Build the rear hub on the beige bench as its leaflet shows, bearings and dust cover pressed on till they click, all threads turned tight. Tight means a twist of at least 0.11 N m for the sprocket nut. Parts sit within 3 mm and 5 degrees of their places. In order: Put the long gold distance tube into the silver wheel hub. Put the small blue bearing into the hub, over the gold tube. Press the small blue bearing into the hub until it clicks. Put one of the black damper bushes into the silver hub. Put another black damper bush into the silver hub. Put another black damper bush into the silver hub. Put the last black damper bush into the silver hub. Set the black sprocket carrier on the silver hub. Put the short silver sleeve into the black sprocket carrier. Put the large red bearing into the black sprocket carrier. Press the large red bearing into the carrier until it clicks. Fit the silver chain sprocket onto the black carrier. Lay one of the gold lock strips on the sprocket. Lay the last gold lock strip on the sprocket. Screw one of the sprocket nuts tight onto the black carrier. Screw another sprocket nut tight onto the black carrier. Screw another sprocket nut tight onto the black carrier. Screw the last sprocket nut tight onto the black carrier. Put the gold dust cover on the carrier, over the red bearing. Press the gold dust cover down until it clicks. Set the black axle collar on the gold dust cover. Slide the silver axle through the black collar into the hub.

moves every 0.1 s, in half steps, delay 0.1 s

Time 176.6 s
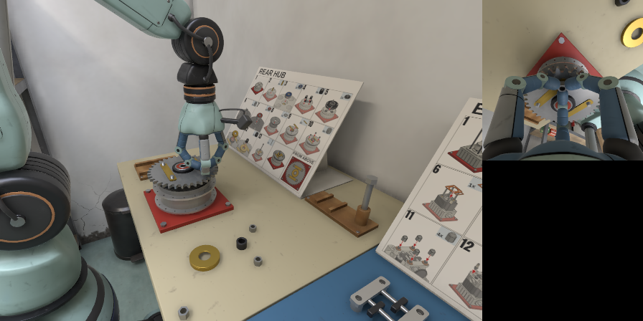C525 R481563374500600500432500427010t500487633i511507633m489506633e414462334

R500500500500416500500t500496499i503501499m497502499
R500500500500396500500
R500500500500388500500t500499500
R500500500500386500500i501501500m499501500
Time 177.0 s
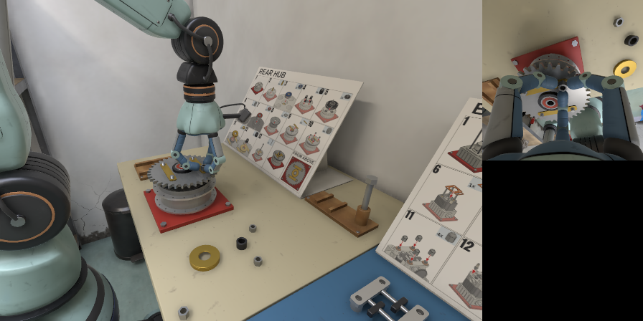C525 R480563375500600500492500400017t500482632i514508632m486508632e414462334

R500500500502386501500
R500500500502384501500m499500500
R500500500500386500500
R500500500500386500500
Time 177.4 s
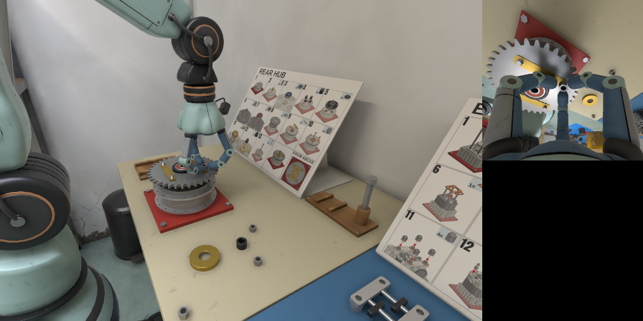C525 R480563375500600500570500428019t500482632i515509632m485509632e414462334

R500500500500384500500
R500502500500384500500
R500502500502386501500
R500500500502388501500
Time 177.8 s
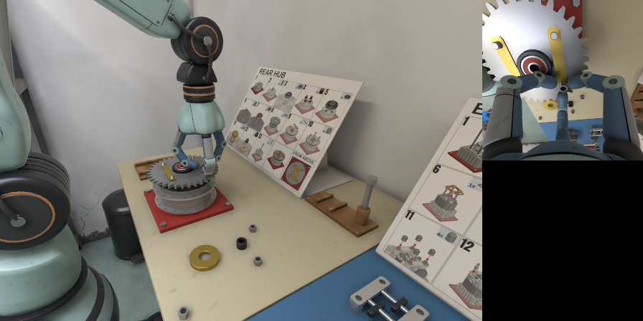C525 R480563375500600500600500506019t500482632i515509632m485508632e414462334

R500500500500384500500
R500500500500384500500
R500500500500388500500
R500500500500386500500
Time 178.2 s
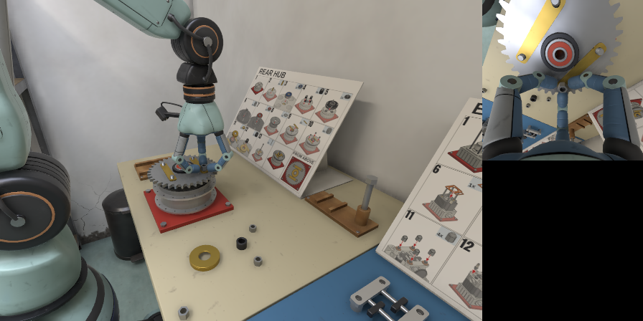C525 R480563375500600500560500580019t500482632i515509632m485508632e414462334

R500500500500384500500
R500500500500388500500
R500500500500384500500
R500500500500386500500
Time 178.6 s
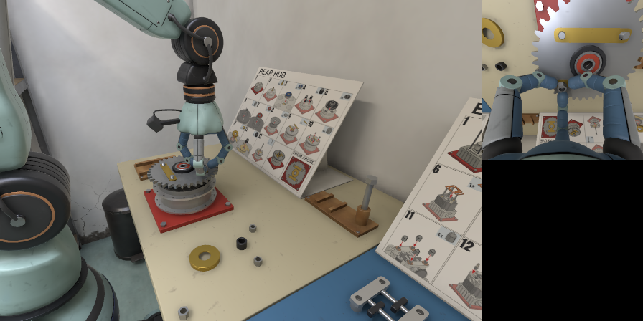C525 R480563375500600500478500598019t500482632i515509632m485508632e414462334

R500500500500386500500
R500500500500392500500
R500500500500408500500
R500500500500428500500
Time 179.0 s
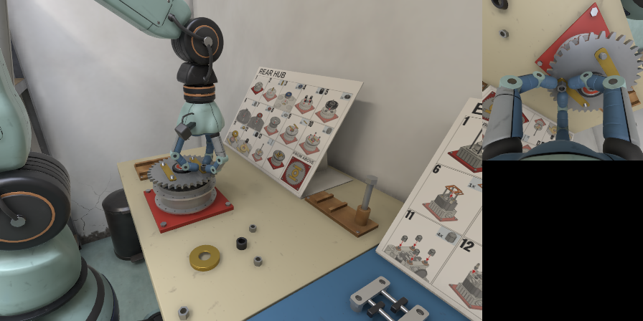C525 R480563375500600500414500550019t500482632i515509632m485508632e415462334

R500500500500460500500
hold
hold
R500500500500504500500t500505500i496497500m504498500
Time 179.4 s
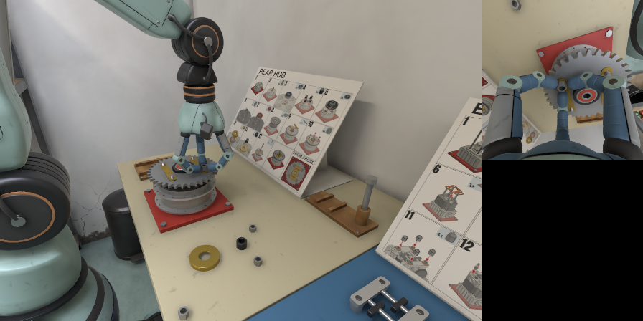C525 R480563375500600500404500527019t500482632i515509632m485508632e415462334

R500500500500510500500
R500500500500518500500i496497500m504498500
R500500500500528500500t500499500i496498500m504498500
R500500500500548500500i499500500m502499500
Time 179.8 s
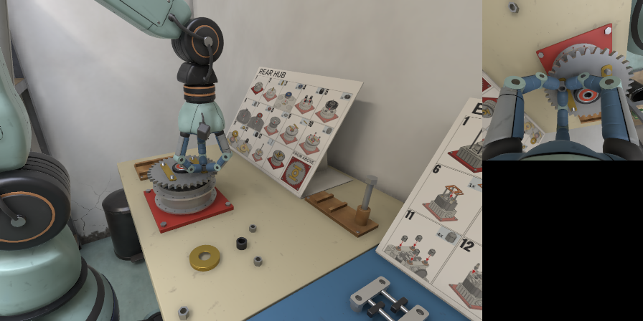C525 R481563375500600500407500537011t500486633i512506633m489507633e415462334

R500500500500570500500t500502499i497499498m502498498
R500500500500590500500t500505498i495498496m504497496
R500502500500602500500t500506497i493496495m506495495
R500500500500608500500
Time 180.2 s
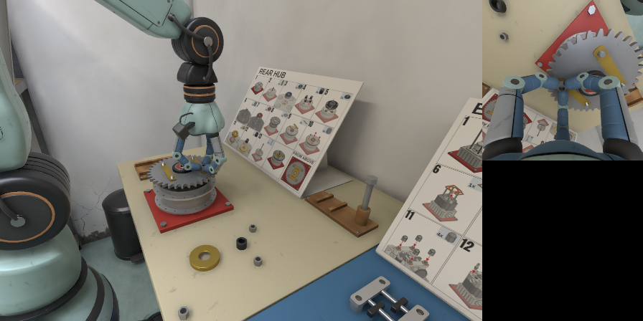C525 R480563375500600500442500581010t500486632i511506632m489506632e415462334

R498500499500612500500
R498500499500610500500
R498500499500610500500i495497496m507496495
R498500499500610500500
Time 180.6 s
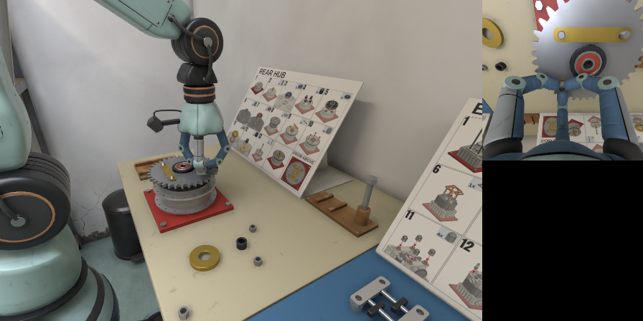C525 R481563375500600500521500598009t500487632i510506632m489506632e414462334

R498500499500610500500
R498500499499612502500
R498500499499614502500
R498500499500610500500
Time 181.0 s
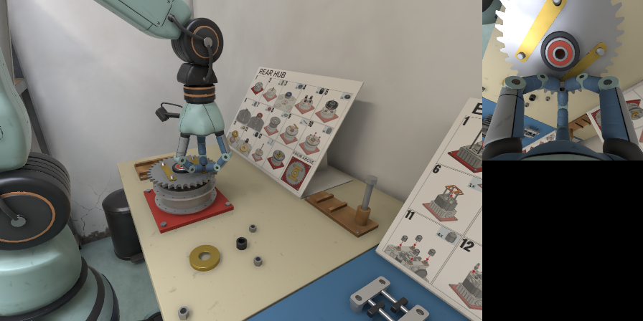C525 R481563375500600500587500549009t500487632i510506632m489507632e415462334

R498498499500610500500
R497498500500610500500
R497500500500610500500
R497500500500612500500
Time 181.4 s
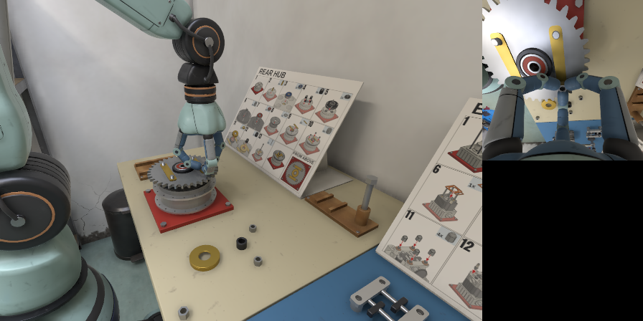C525 R481563374500600500595500470009t500487632i511506632m490507632e415462334

R497498500500612500500
R497498500500610500500
R497500500498612499500
R499500502498612499500
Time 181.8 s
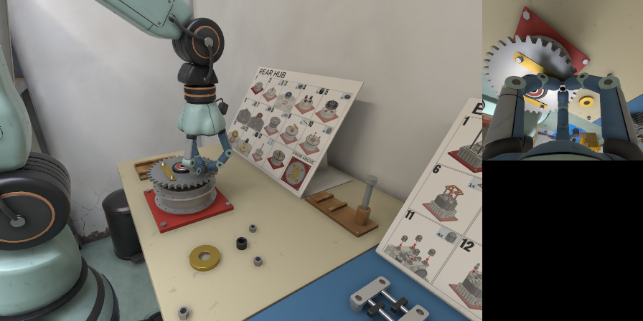C525 R481563374500600500541500409009t500487632i511506632m490507632e414462334

R499498502500610500500
R499498502500610500500
R499498502500608500500
R499498502500592500500i493497496m505494495
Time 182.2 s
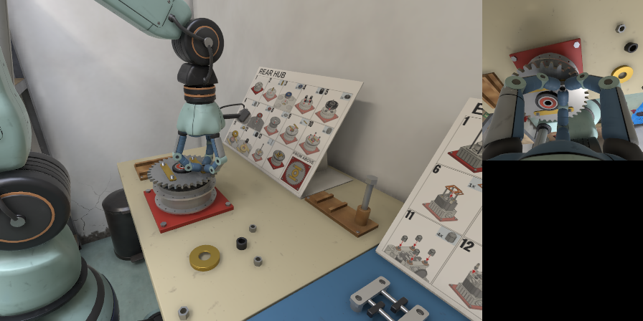C525 R481563374500600500461500408009t500487632i511506632m490507632e414462334

R500498500500572500500
R500498500500540500500
hold
hold
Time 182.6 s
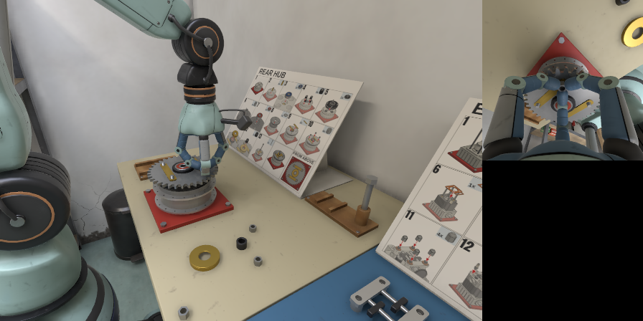C525 R481563374500600501425500434009t500487632i511506632m489506632e414462334

hold
R499498502498492499500t500502499i497498498m503498498
R499498502498482499500t500499500i499500500m501500500
R499498502500462500500t500498500i502501500m498501500
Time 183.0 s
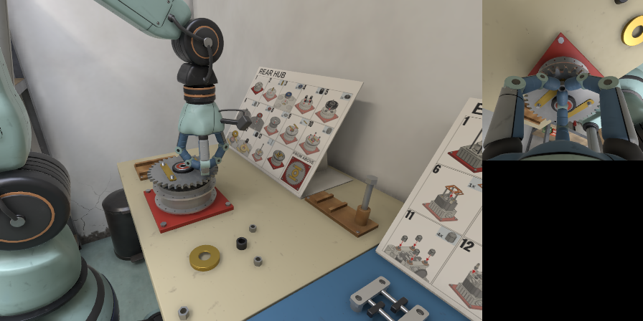C525 R480563374501600500428500430009t500487632i511506632m489506632e414462334

R500500500500442500500t500496500i503502500m497502500
R500500500500416500500
R500500500500396500500t500499500m498501500
R500500500502386501500i501500500m498501500
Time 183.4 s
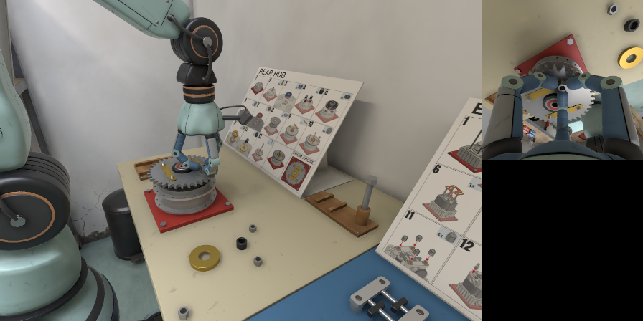C525 R480563375501600500472500404016t500483632i514508633m487507632e414462334

R500500500500386500500
R500500500500386500500
R500500500500388500500t500499500i501501500
R500500500500386500500
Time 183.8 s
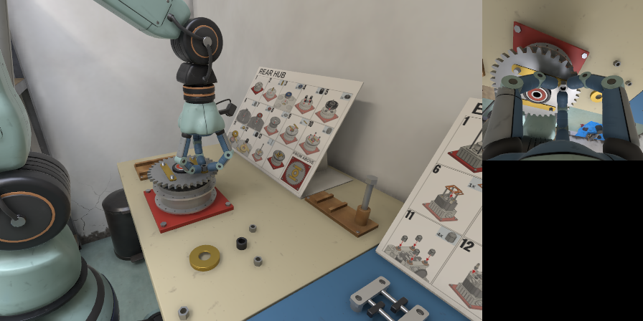C525 R480563375500600500554500416017t500483632i514508633m485508632e414462334

R500500500500384500500
R500500500500384500500
R500500500500386500500m500501500
R500500500500386500500
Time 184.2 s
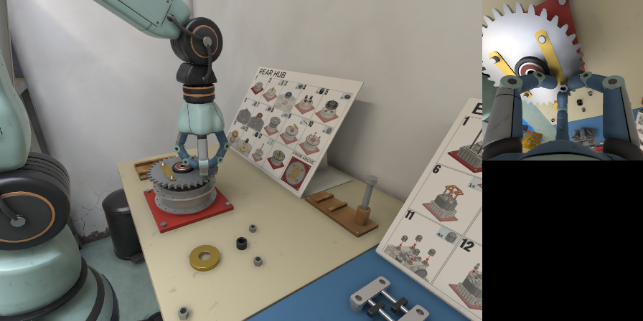C525 R480563375501600500599499486019t500482632i515509633m485508632e414462334

R500500500500386500500
R500500500499388502500
R500500500499388502500
R500500500500384500500
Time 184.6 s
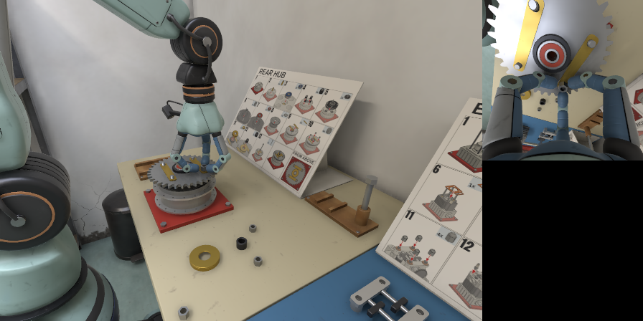C525 R480563374500600500575500566019t500482632i515509633m485509632e414462334

R500500500502386501500
R500500500500386500500
R500500500500386500500
R500500500500384500500
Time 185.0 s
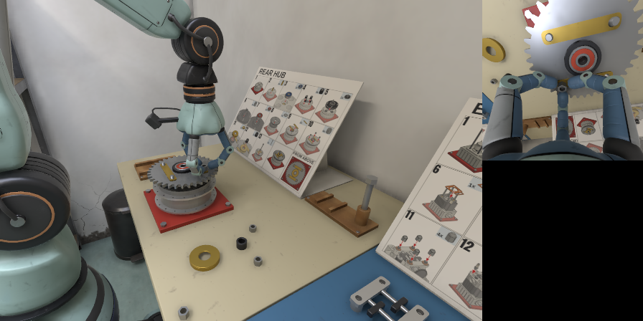C525 R480563375500600500499500600019t500482632i515509633m485509632e414462334

R500500500500386500500
R500500500500388500500
R500500500500390500500
R500500500500406500500
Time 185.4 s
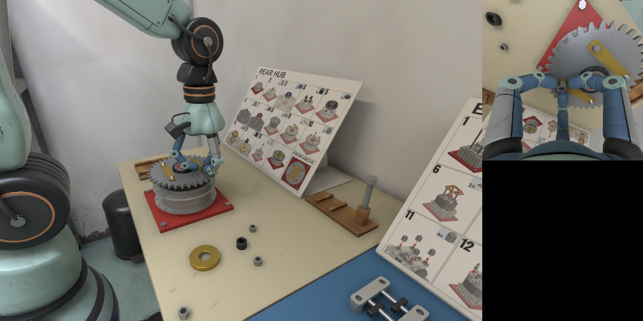C525 R480563375500600500424500565019t500482632i515509633m485509632e414462334

R500500500500428500500
R500500500500460500500
hold
hold
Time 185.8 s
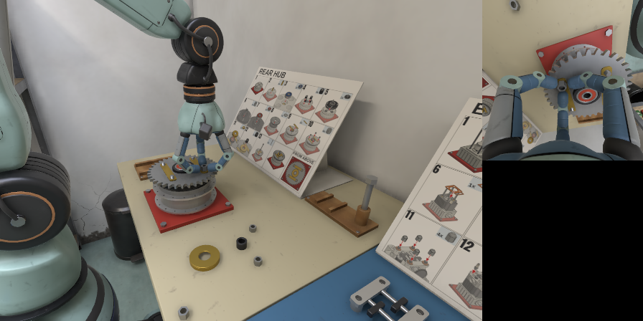C525 R480563375500600500403500526019t500482632i515509633m485509632e415462334

hold
R500500500500504500500t500505500i496497500m504497500
R500500500500508500500
R500500500500518500500i496497500m504497500
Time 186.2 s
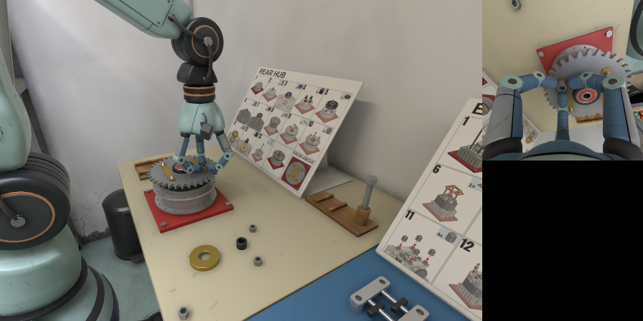C525 R480563375500600500404500528015t500485632i513508633m487508633e415462334

R500500500500528500500t500499500i495497500m504497500
R500500500500548500500t500500499i499500499m501500499
R500500500500570500500t500503498i496499497m503498497
R500502500500592500500t500506497i494497495m505497495
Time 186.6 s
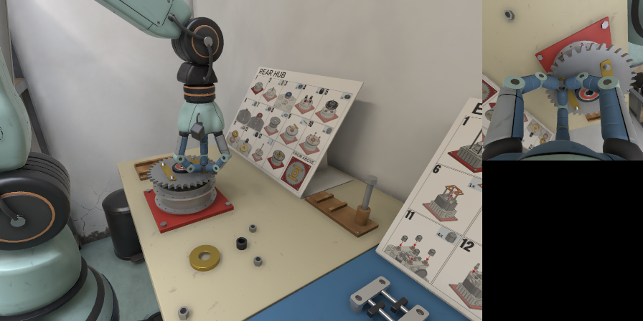C525 R480563375500600500416500555011t500485632i511506633m489507633e414462334

R500500500500604500500t500506497i493496495m507495495
R500500500500612500500
R500500500500610500500m506496496
R498500499500610500500
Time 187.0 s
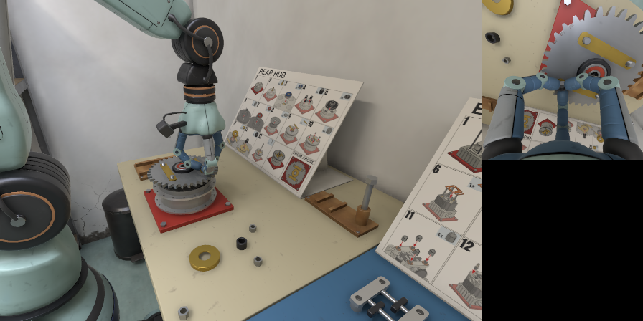C525 R481563375500600500478500598009t500487632i510506632m489506632e414462334

R498500499500612500500i494497496
R498500499500612500500
R498498499499612502500
R498498499499612502500
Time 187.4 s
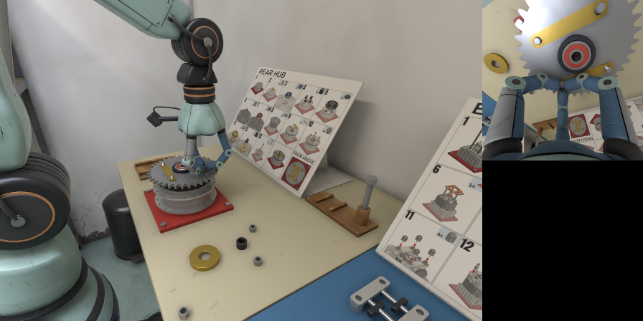C525 R481563375501600500558499582009t500487632i510506632m489507632e414462334

R498500499500612500500
R498500499500612500500
R498500499500614500500
R498500499500612500500
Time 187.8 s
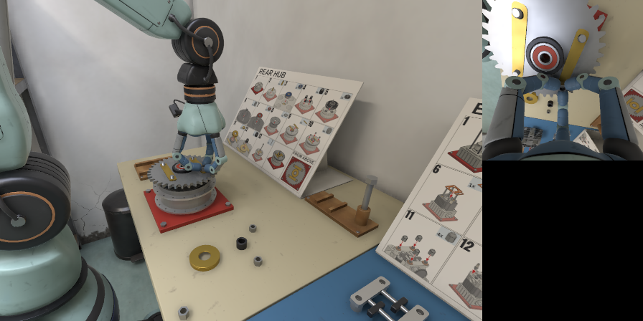C525 R481563375500600500599500512009t500488632i510506632m489507632e415462334

R498498499500612500500
R497498500500612500500
R497500500500612500500
R498500499500610500500t500503498i494495495m506495495
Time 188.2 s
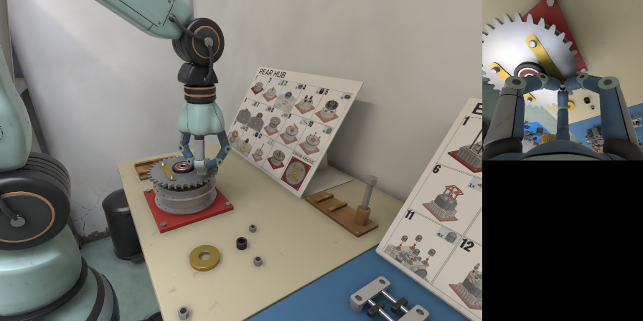C525 R481563375500600500574500433009t500488632i511507632m490507632e414462334

R497498500498610499500
R499498502498612499500
R499498502500614500500
R499498502500612500500
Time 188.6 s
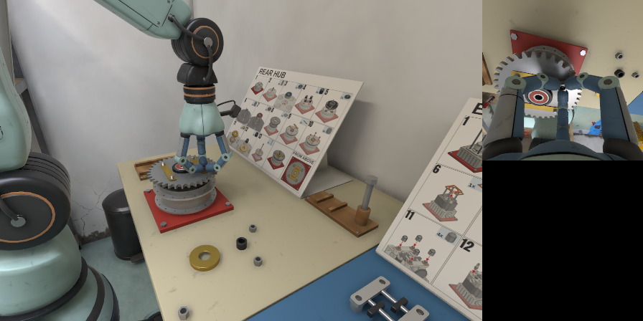C525 R481563374500600500500500400009t500487632i511506632m490506632e414462334

R499498502500608500500
R499498502500592500500
R500498500500572500500
R500498500500538500500i492497495m505495496
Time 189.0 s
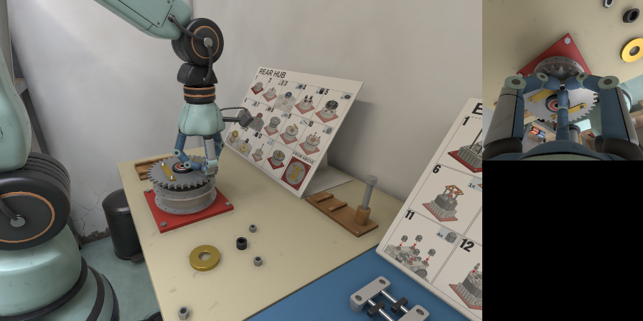C525 R480563374500600500433500426009t500487632i511505632m490506632e414462334

R499498502500512500500
hold
hold
R500498500500492500500t500503498i495497497m504497497
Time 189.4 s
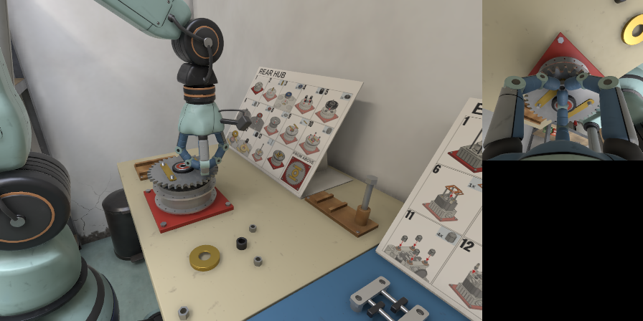C525 R480563374500600501425500434009t500487632i511506632m490506632e414462334

R500498500500480500500t500501499i498499499m501499499
R499498502498462499500t500499500i501500500m499501500
R499500502500442500500t500497500i503502500m497502500
R500500500500416500500t500496500i503501500
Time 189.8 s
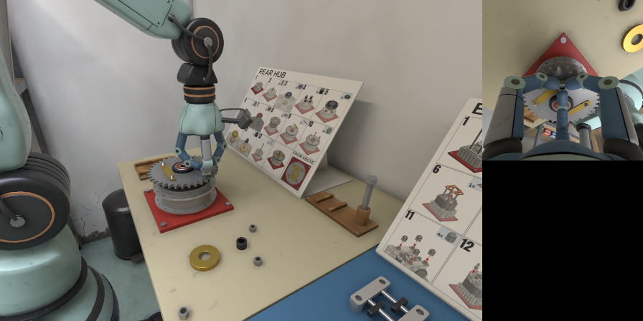C525 R480563374500600500441500420011t500486632i512507633m489506632e414462334

R500500500500394500500
R500500500500386500500t500499500
R500500500500386500500i501500499
R500500500502384501500m499501500
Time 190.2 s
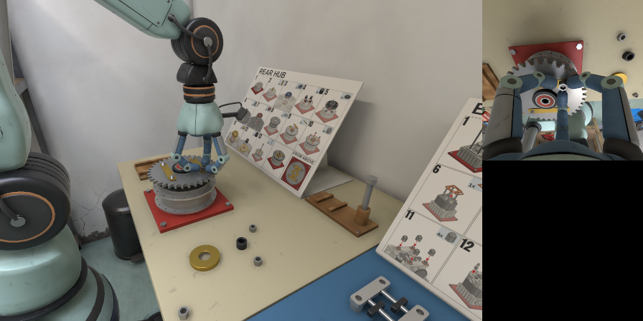C525 R480563374500600500515500401017t500482632i514508633m486507632e414462334

R500500500502386501500i501501500
R500500500500384500500
R500500500500382500500
R500500500500384500500
